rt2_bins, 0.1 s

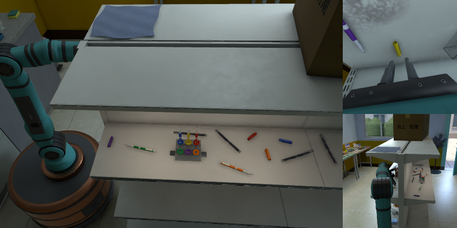R 635 -63 45, -3 -48 -88, 100 -5 0, 28. Base. Camera 675 -965 923, 6 67 -74, 99 -13 -4

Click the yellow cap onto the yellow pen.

0 128 128 126 128 128 128 189 128 128 128
